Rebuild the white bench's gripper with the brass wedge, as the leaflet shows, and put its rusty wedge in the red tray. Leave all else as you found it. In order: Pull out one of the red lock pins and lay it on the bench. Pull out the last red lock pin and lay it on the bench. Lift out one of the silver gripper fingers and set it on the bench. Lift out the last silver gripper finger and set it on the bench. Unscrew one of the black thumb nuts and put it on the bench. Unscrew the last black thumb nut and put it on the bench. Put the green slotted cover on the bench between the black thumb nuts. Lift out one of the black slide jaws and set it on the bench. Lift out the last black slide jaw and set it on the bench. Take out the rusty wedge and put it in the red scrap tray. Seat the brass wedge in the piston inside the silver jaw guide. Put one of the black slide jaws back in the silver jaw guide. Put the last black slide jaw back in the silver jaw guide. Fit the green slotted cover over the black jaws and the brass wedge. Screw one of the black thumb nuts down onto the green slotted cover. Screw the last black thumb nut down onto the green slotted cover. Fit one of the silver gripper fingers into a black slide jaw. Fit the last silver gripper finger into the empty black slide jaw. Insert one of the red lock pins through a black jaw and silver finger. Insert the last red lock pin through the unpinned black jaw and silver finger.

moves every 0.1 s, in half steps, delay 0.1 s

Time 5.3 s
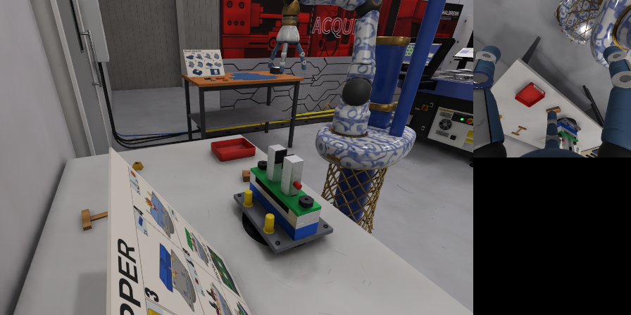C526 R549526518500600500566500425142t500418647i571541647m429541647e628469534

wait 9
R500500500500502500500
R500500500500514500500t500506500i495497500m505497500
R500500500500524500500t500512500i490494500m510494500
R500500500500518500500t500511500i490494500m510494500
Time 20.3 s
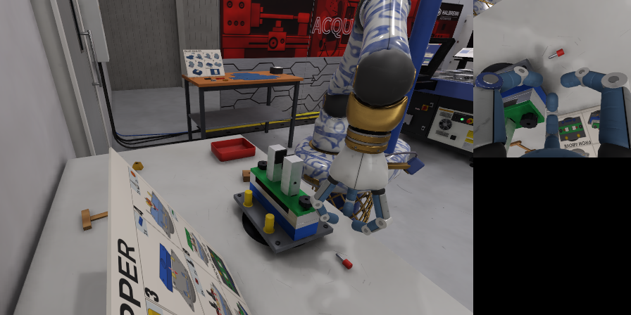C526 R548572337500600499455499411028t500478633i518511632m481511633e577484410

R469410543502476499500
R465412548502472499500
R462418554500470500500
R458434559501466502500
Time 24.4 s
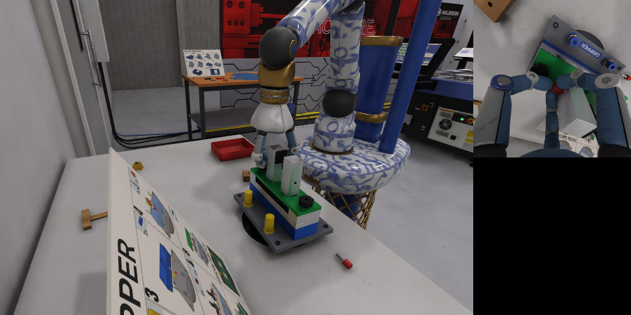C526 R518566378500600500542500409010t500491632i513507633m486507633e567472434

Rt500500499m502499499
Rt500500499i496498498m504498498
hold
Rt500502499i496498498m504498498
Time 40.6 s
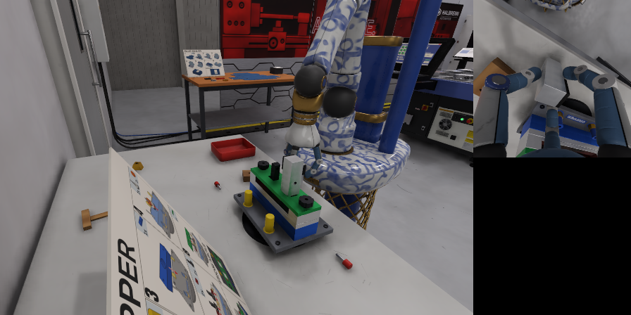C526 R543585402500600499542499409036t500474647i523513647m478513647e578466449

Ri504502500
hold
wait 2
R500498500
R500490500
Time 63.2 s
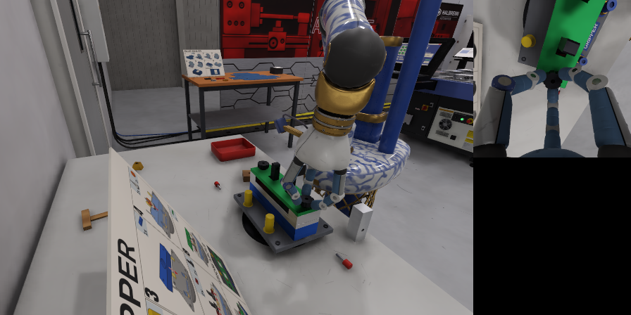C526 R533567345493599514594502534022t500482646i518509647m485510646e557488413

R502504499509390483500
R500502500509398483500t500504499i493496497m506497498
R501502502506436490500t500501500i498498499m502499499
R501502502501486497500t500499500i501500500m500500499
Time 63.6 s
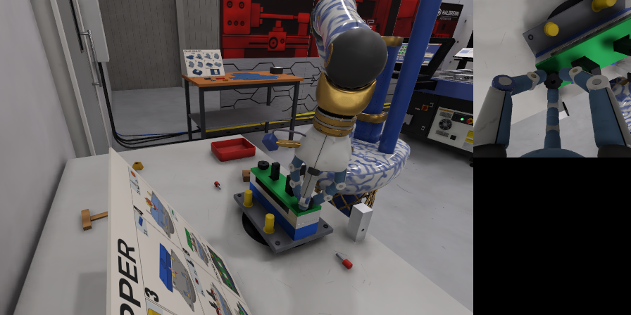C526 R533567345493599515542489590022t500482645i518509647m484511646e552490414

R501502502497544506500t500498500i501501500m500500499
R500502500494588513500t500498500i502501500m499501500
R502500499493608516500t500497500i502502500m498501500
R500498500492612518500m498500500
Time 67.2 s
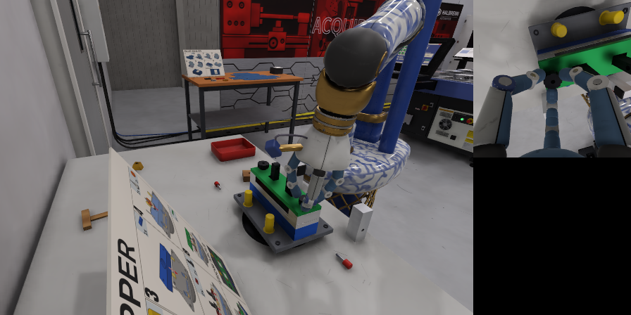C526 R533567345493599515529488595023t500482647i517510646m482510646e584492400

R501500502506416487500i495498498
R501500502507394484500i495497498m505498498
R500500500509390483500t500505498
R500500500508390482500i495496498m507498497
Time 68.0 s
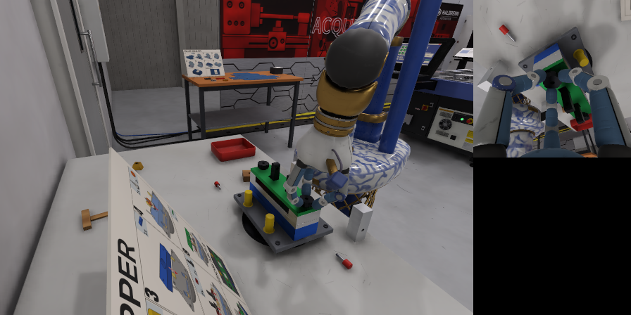C526 R533567345493599515414486550022t500482646i516509646m482510646e577489404

R498500501508392482500
R498500501508392482500
R498500501508392482500e485498506
R498500501509390483500
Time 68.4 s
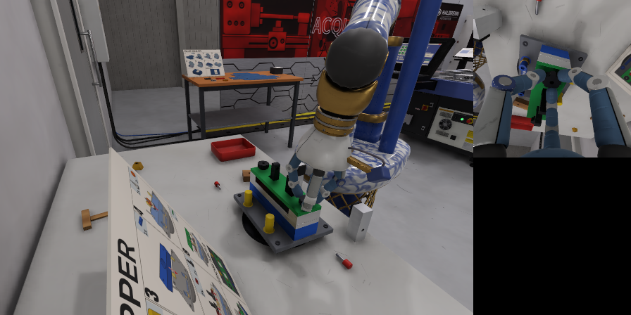C526 R533567345493599515407499463022t500481647i516508645m482510646e572487407

R497500499509390483500t500507497i496499499
R497502499508392482500
R497502499508392482500
R497500499509390483500
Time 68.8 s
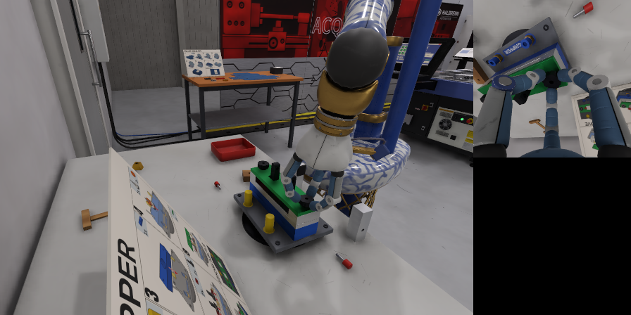C526 R533567345493599515453510412022t500481647i516508646m483509646e569487408

R499500498509390483500
R499502498508390482500
R499502498508390482500
R499502498509390483500i494499498m505498498
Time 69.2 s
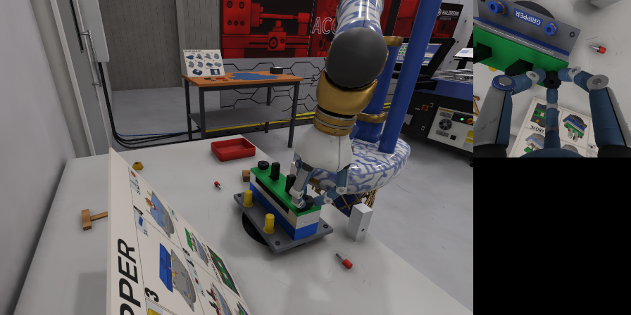C526 R533567345493599515532516407022t500481647i517508646m483510645e565487410

R499502498509390483500
R499502498508392482500
R501502497508390482500m504497499
R501502497508390482500
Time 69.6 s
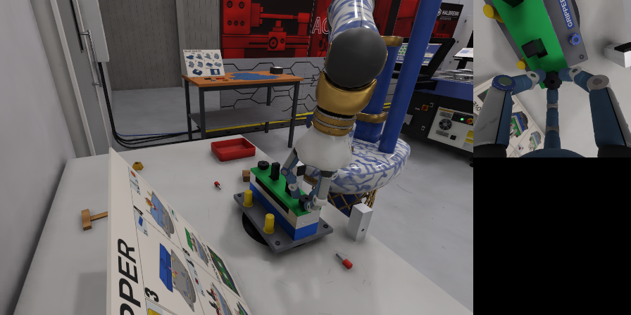C526 R533567345493599515591513460022t500481646i518509647m484510645e561487411

R502502499508392482500
R502502499506390483500
R502504499507390484500
R502504499509390483500
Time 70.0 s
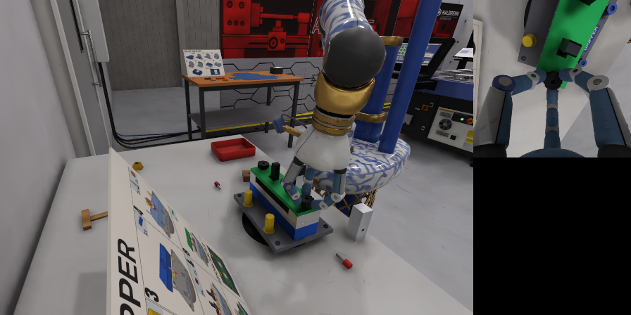C526 R533567345493599515593501538022t500482646i517510647m483510646e556488413

R502504499509398483500t500504499i495497498m504497499
R503502501505436488500t500501500i498499500m501499500
R503502501501486497500t500499500i501500500m500500499
R503502501497544506500t500498500i501500500m499501500
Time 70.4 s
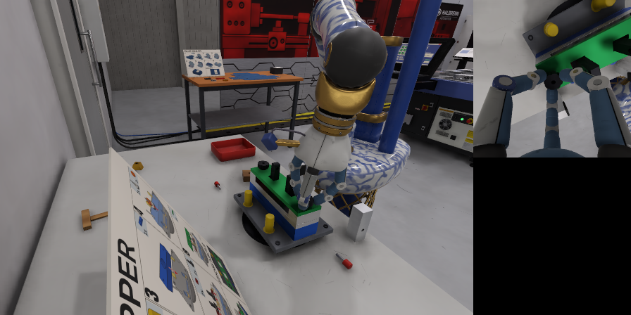C526 R533567345493599515548490587024t500481646i518511647m482510646e553489414

R501502502494586513500t500498500i502500500m499502500
R500500500493606516500t500498500i502501499m498502500
R502498499494610517500m499501500
R500498500494610517500t500498500
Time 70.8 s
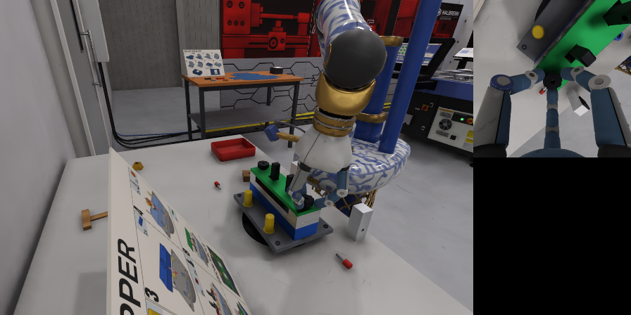C526 R533567345493599515585498553027t500479646i520511647m481511646e555489413

R498500501492610518500t500498500m499500500
R500500500491608517500
R500500500491608517500m499500501
R500498500493610516500e526498489
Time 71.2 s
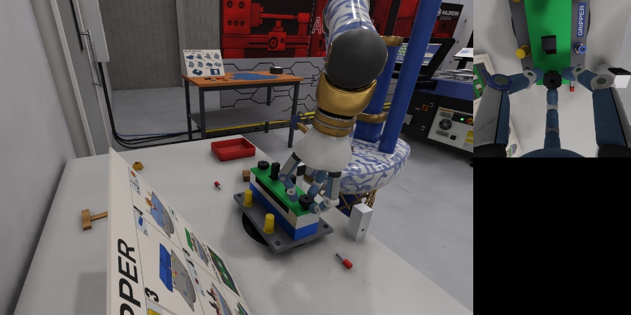C526 R533567345493599515596511476031t500477646i521512647m480512646e560488412

R500498500493610516500
R500498500494608517500
R498500501492608518500
R500500500492610518500t500499500
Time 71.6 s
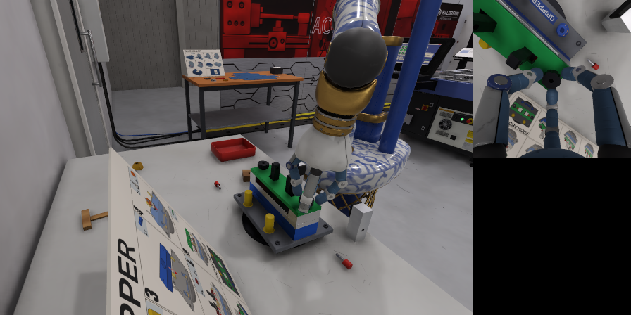C526 R533567345493599515548517414031t500477646i521512647m480512647e564487410

R500500500491610517500
R500500500493608516500
R501500502493608516500m499500500
R500500500492610518500
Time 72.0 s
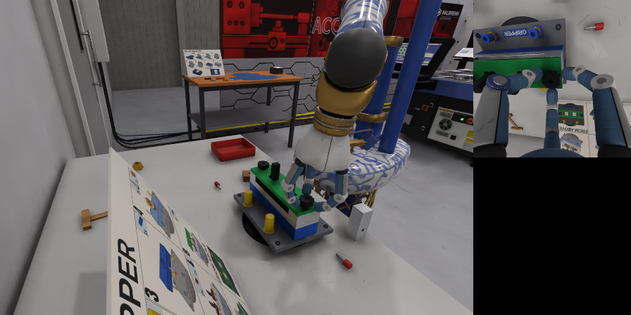C526 R533567345493599515470512406032t500476646i521512647m480512647e568487408

R498498501492610518500
R500498500491608517500
R500498500491610517500
R500500500491610517500
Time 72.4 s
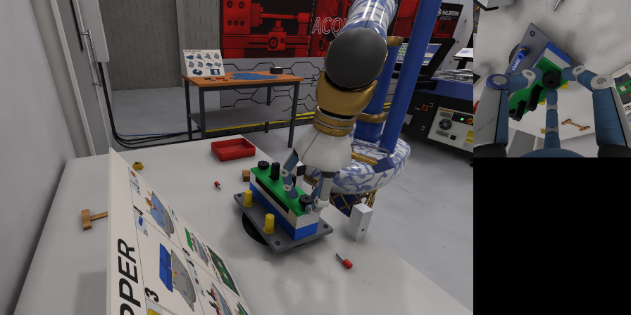C526 R533567345493599515410501456032t500476646i521512647m479512647e572488406

R500500500492608518500
R501500502494608517500
R501500502491608517500
R500500500491610517500
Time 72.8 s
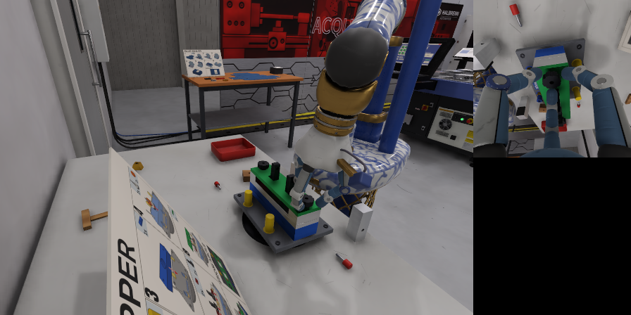C526 R533567345493599515407488534032t500476646i521512647m479512647e576489404

R500498500491610517500
R500498500492610518500
R500500500494608517500t500502500i498499500m503499500
R500500500493608516500t500505500i496498500m505498500
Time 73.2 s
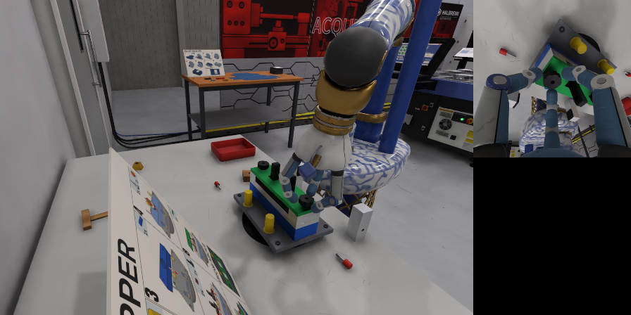C526 R533567345493599515471484594032t500476646i521512647m479512647e581491402

R500500500493602516500i496498500e524514486
R501500502495566512500t500505500i496498500m505497500
R500500500t500505500i495498500m500499499
Rt500501500i498499499m502498499
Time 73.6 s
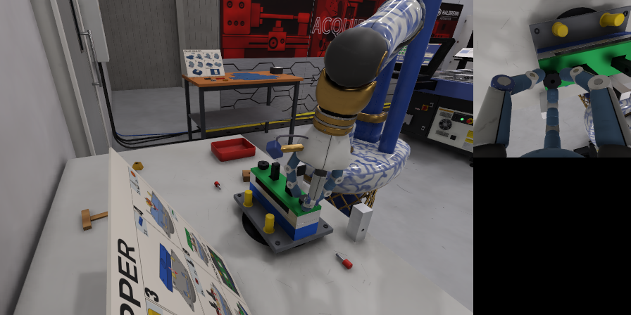C526 R533567345493599515528488595025t500480647i518510647m483511647e585492400

Rt500503498i494497497m507495496
R500500500502492499500t500504497i494496496m509494496
R500500500503456494500t500503498i495497497m507495497
R500500500506416487500
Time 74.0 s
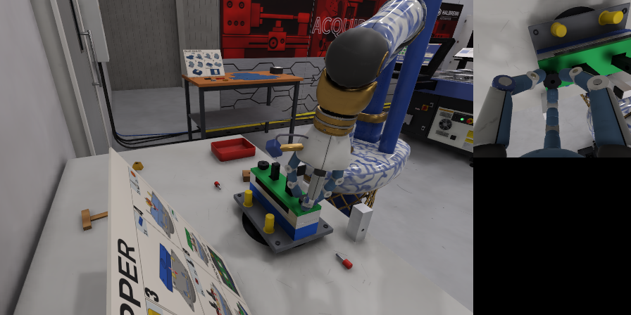C526 R533567345493599515527487595023t500481646i517510647m483511647e585492400

R500498500508394482500t500503499m507497497
R499500498508390482500t500504499i495496498m509497497
R499500498508390482500t500505498m510497496
R500498500506390483500i495495498
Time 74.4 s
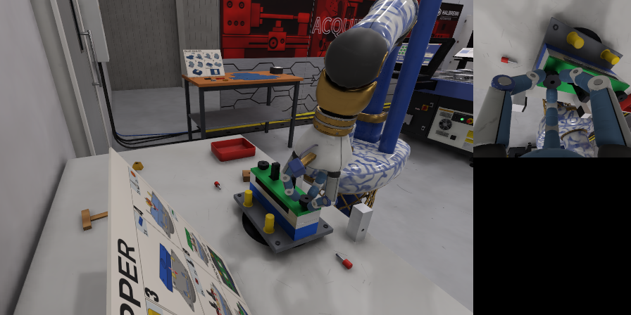C526 R533567345493599515459483590023t500481646i516511646m482510647e581490402

R500500500506392483500
R500500500509392483500
R500500500509390483500
R500500500508390482500
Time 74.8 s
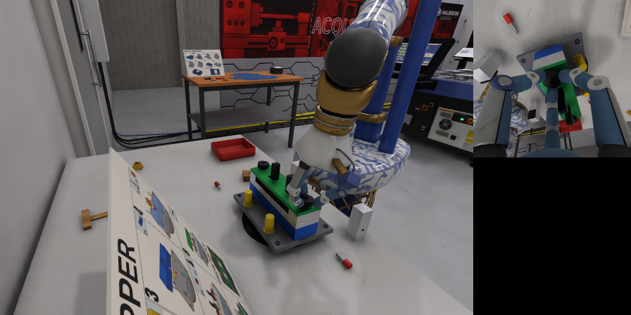C526 R533567345493599515403489522022t500481646i515510646m483511647e575488405

R500500500508390482500
R500500500509390483500
R500500500509390483500i497495498
R500500500508390482500
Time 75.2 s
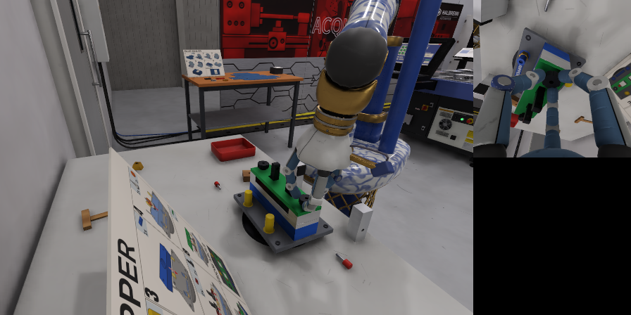C526 R533567345493599515411500454022t500481646i515510646m483511647e572487407

R500500500508392482500
R500500500509392483500
R500502500509390483500i497496499m507496497
R500502500509390483500
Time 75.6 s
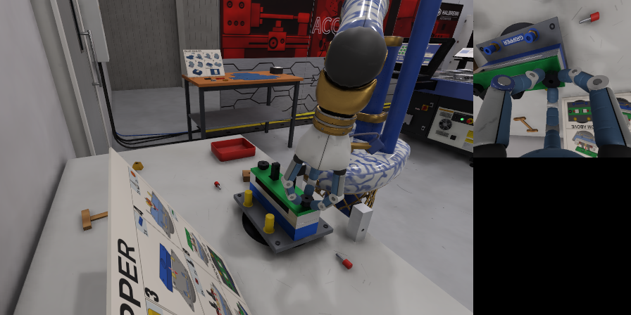C526 R533567345493599515482513403022t500480647i516509645m485510646e567487409

R500502500509392483500e486502504
R500502500509390483500m505496498
R500502500509390483500
R498502501509390483500
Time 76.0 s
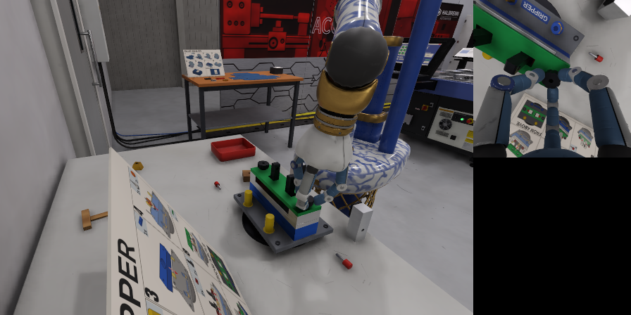C526 R533567345493599515559516421022t500479647i517509646m485510646e563487411

R498502501509390483500
R498502501508390482500t500508497i495495498m503496499
R498502501508390482500
R498502501509390483500
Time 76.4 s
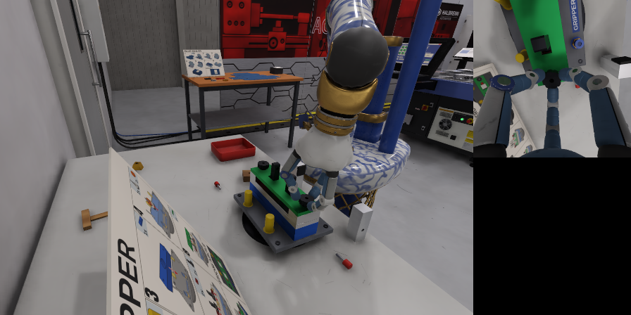C526 R533567345493599515597510479022t500480646i518509647m486510646e560488412

R500502500509392483500
R500502500509392483500
R500504500509390483500
R499504498507398484500t500504498i496495497m503496498
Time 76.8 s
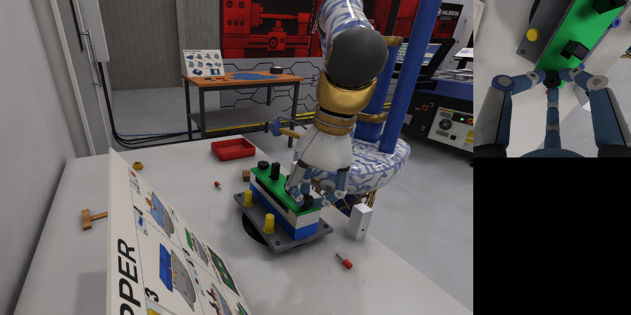C526 R533566345493599515584497555022t500481646i518510647m485510646e555489413

R497502499503436489500t500501499i499498499m501499499
R498502501501486497500t500499500i501500500m499500500
R500500500497544506500t500498501
R500500500494586513500t500497501i502500500m499500500
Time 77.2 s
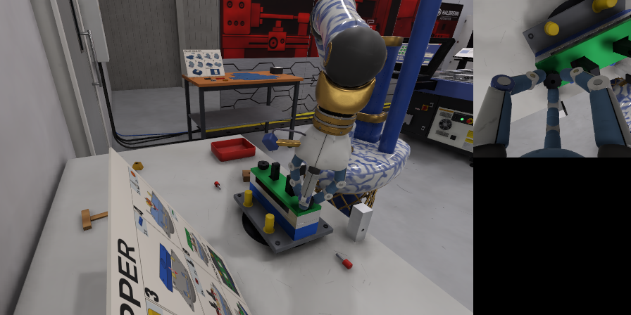C526 R533567345493599515549491586024t500481646i518511647m484512647e553489414

R500500500493606516500t500497500i502501500m498500500
R500500500494610517500t500497500i503502500m498501500
R500500500494610517500m498501500
R500500500492608518500i501501499m498501500
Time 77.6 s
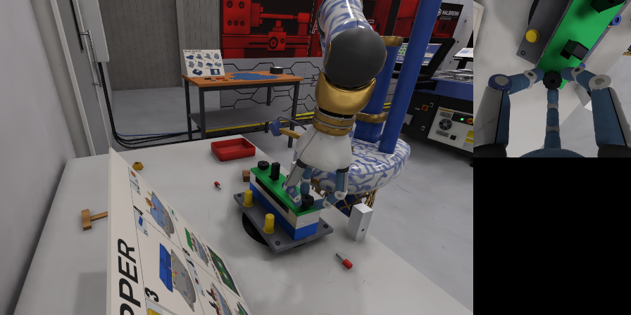C526 R533567345493599515594501534029t500477646i521512647m482512647e557488413

R500498500491608517500m498500500
R500498500493610516500i499500499
R500498500493610516500
R500500500494608517500
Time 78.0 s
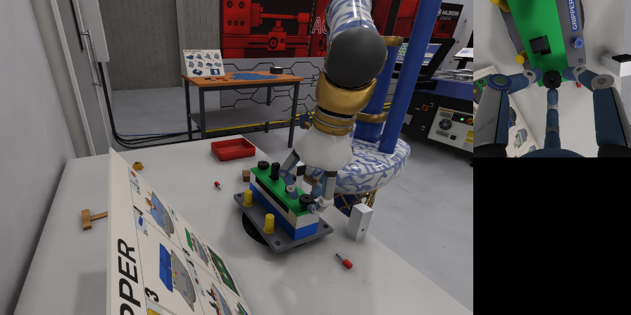C526 R533567345493599515584514448032t500477646i521512646m480512647e562487411

R500500500492610518500
R500500500492610518500
R500500500491608517500
R500500500491608517500e525500490
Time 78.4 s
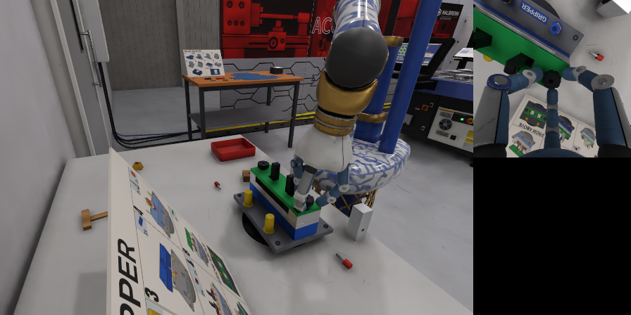C526 R533567345493599515528517406032t500477646i521512646m480512647e565487410

R498500501493610516500
R500498500493610516500
R498498501492608518500
R500498500492608518500
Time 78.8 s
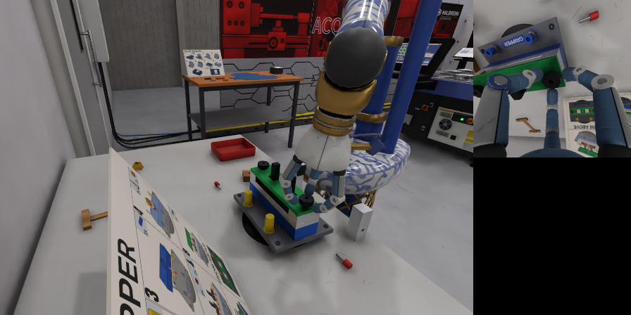C526 R533567345494599515451510414032t500476646i521512646m480512647e569488408

R501500502491608517500
R500500500491610517500
R500498500491610517500
R500500500494608517500
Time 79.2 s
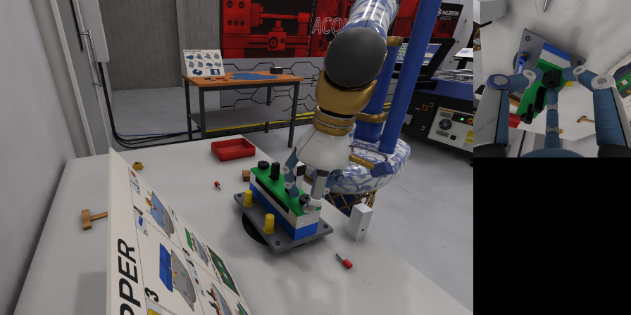C526 R533567345493599515403497475032t500476646i521512646m480512647e573488406

R501500502494608517500
R500500500491610517500
R500498500491610517500
R498500501492608518500
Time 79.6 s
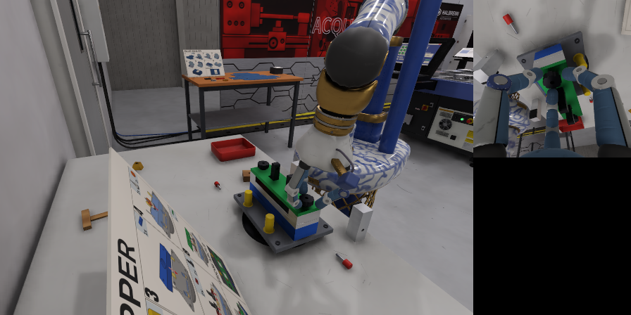C526 R533567345493599515416486552032t500476646i521512646m480512647e577489404

R500500500492608518500
R500500500492610518500t500502500i498499500m502498500
R500500500491610517500t500505500i496498500m504497500e526514485
R500498500493602516500i496498500m504497500
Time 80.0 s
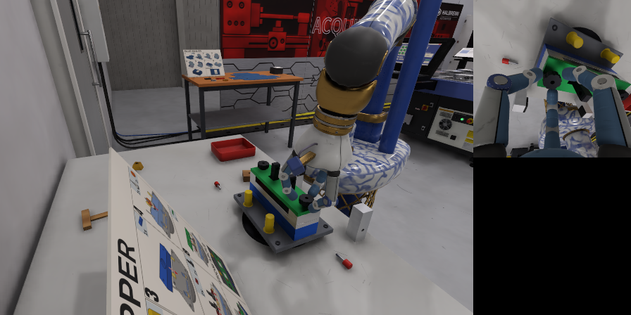C526 R533567345493599515481484597031t500477646i521512646m480512647e581491402

R501498502496564509500t500505500i496497500m500500499
R500500500498524504500t500499500i499499500
Rt500503499i496498498m505497498
Rt500505497i493497496m509495497
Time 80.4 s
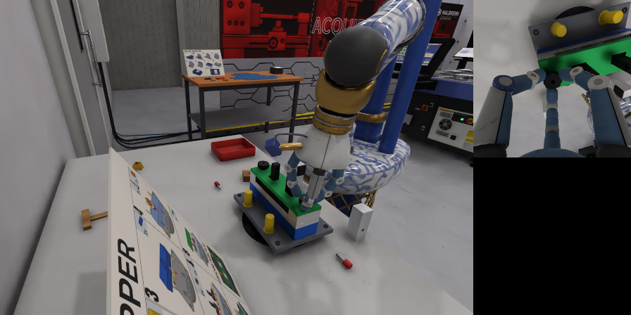C526 R533567345493599515530488595025t500481647i518510647m481511646e585492400

R500500500502492499500t500503499i496498498m506497499
R500500500505454493500
R500500500506414487500i496498498m505497498
R500500500507394484500t500503499
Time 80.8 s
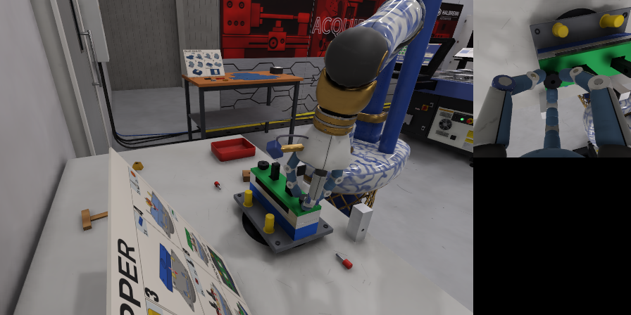C526 R533567345493599515517486598023t500481646i517510646m483510647e584492400

R500500500509390483500t500504498i495497498m507497497
R500500500508392482500i495496498m508497496
R498500501508392482500m509497496
R498500501508390482500
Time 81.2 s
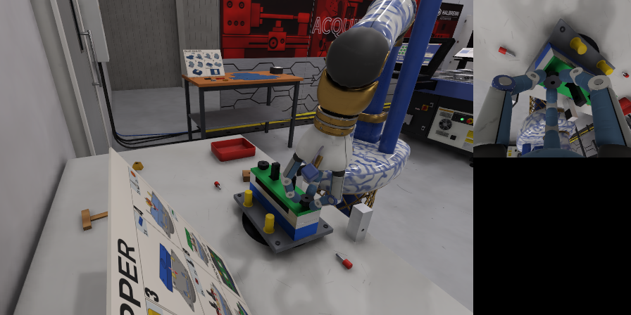C526 R533567345493599515442483580023t500482646i517510646m482510647e580490403

R500500500509390483500
R500500500506390483500
R500500500508392482500
R498500501508392482500
